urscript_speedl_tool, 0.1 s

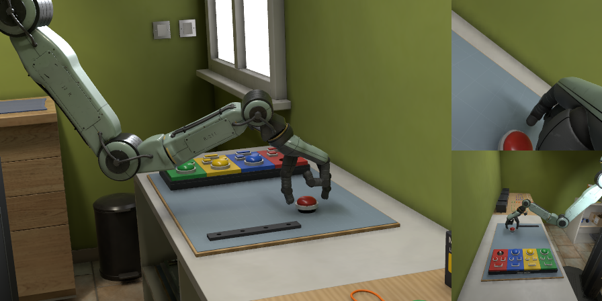R 172 520 1645, 0 100 0, 97 0 26, 46, tips 19 12 148, 19 101 150, 8 53 90, -13 48 80. Base. Camera 572, -1 24 97, 100 5 0

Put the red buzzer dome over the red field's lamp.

speedl(in_tool([0.000, 0.002, 0.037, 0.00, 0.00, 0.00]), a=5)
rq_move(168)
set_thumb([0.000, 0.016, 0.000])
set_index([0.001, -0.014, 0.000])
set_middle([0.000, 0.000, 0.000])
set_ring([0.000, 0.000, 0.000])
set_base([0.000, 0.000, 0.00])
